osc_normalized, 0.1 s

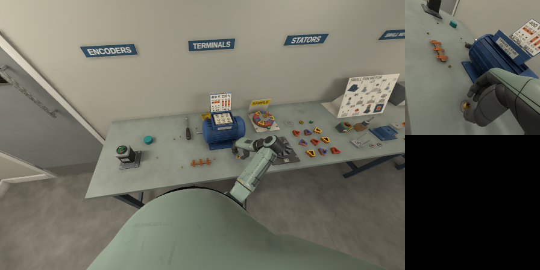R 474 -319 37, 0 0 -100, 86 51 0, 30, tips 20 32 149, 31 80 150, 8 80 150, -14 48 79. Base. Camera 104 -14 783, 60 -12 -79, -19 -98 0

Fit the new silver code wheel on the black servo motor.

[0.003, 0.001, -0.008, 0.000, 0.000, 0.000, 0.49, 0.000, 0.000, 0.000, 0.000, 0.000, 0.000, 0.000, 0.000, 0.000, 0.000, 0.000, 0.000, 0.000, 0.000, 0.000]
